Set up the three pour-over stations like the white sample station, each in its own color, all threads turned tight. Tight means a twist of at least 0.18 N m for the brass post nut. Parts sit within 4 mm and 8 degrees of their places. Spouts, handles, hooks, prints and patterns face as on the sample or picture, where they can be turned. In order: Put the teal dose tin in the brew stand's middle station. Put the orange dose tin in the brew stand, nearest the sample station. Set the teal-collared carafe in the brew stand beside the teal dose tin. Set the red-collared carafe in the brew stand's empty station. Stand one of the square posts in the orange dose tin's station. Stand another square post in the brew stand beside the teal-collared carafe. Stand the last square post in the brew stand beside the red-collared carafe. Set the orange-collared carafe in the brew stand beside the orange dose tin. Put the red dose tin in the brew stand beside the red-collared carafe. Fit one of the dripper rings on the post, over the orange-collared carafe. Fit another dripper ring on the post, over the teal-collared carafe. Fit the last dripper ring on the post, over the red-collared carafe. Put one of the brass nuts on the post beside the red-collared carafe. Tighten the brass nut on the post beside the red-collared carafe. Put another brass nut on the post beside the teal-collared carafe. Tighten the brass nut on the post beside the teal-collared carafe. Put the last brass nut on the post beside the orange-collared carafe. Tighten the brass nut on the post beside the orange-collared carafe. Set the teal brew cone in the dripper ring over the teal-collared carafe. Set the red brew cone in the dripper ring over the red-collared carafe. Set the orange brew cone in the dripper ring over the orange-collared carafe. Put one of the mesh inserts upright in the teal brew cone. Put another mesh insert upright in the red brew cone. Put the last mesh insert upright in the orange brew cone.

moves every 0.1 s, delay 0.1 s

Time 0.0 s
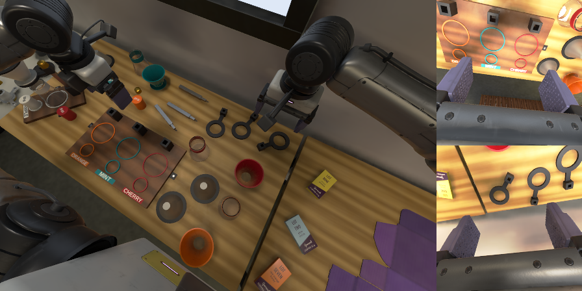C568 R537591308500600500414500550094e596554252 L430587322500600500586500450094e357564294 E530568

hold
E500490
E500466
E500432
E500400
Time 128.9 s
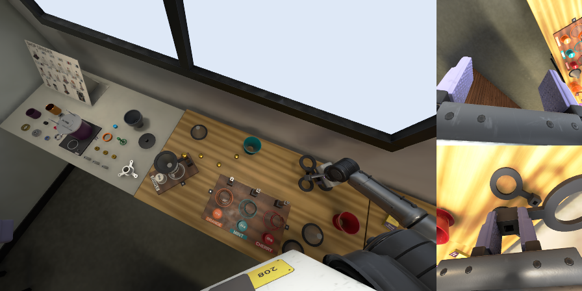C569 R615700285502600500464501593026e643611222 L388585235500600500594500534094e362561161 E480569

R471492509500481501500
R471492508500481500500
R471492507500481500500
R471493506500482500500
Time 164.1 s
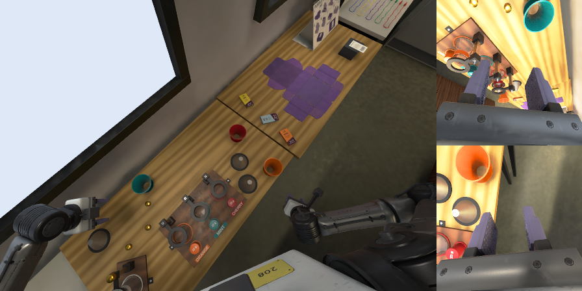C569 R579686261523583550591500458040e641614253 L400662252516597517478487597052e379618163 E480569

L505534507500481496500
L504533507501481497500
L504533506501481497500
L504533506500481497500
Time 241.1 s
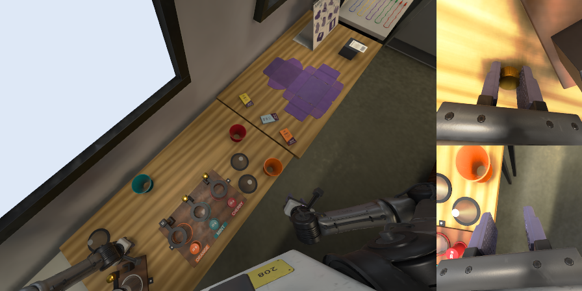C569 R579686261523583550591500458040e641614253 L389740209500600500448500414026e374616189 E480569

L500487500e494490498
L499476500e489480494
L499465501e485471489
L500456501
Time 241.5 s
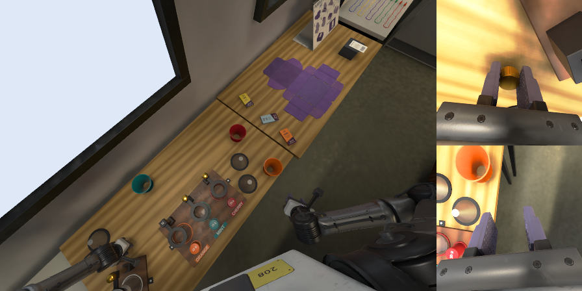C569 R579686262523583550591500458040e641614253 L389734209499600500448500414026e371611188 E480569

L503452502500499500500
L509455505500496500500
L516460509500493500500
L524467515500490500500
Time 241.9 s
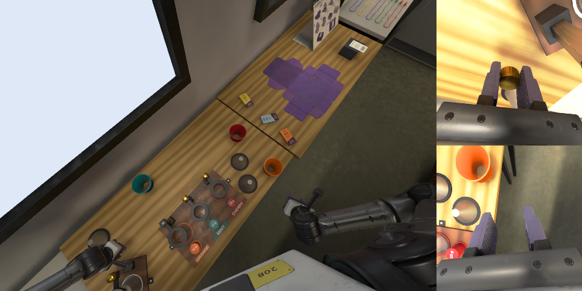C569 R579686261523583550591500458040e641614253 L392713210499600500452499412026e365595179 E480569

L531473518500486499500
L537479522500484499500
L540482523500482500500
L542483524500481500500
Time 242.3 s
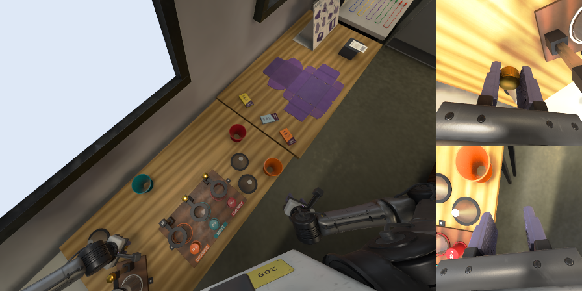C569 R579686261523583550591500458040e641614253 L403702217500600500468500405026e365595180 E480569

L542483524500481500500
L542483524500482500500
L542483525500482500500e508520526
L542483525500481500500e511521530
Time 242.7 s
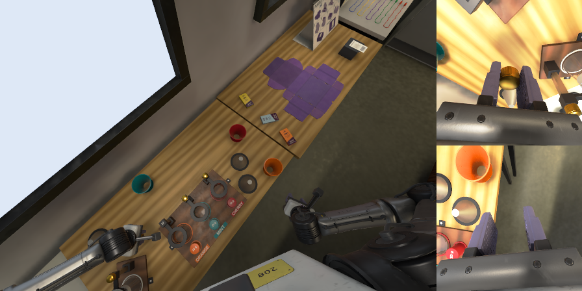C569 R579686261523583550591500458040e641614253 L424694229499600500499500400026e368605191 E480569

L539485524501482500500e513522529
L530496517500487500500
L518506509500492499500
L507506504500496499500
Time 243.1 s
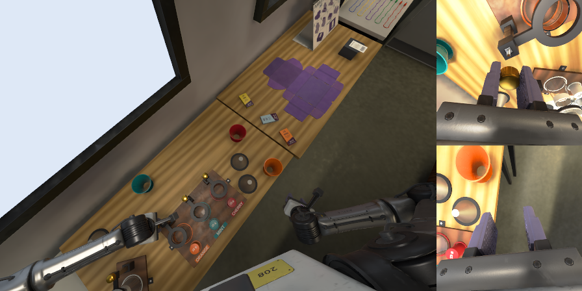C569 R579686261523583550591500458040e641614253 L438690237499600500521500402026e374613200 E480569

L502502501
hold
hold
L500502500
